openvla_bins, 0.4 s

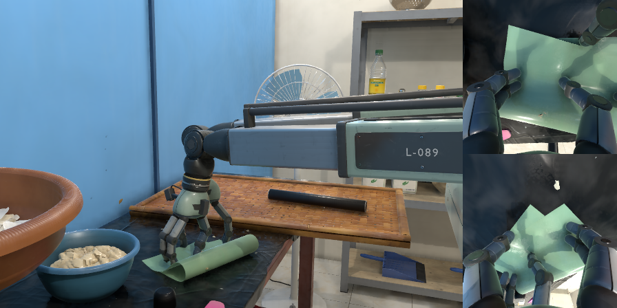R -64 206 1056, 7 100 2, 99 -7 9, 82, tips 0 -50 146, 12 49 147, -12 49 147. L -103 219 965, -17 98 13, 65 1 76, 60, tips 0 39 145, 12 -38 146, -12 -38 147. Camera 415, 0 -98 -18

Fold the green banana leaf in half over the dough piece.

128 129 129 127 122 131 153 128 135 128 128 124 128 128 124 128 129 128 127 128 123 128 127 128 129 128 128 128 128 128 128 128
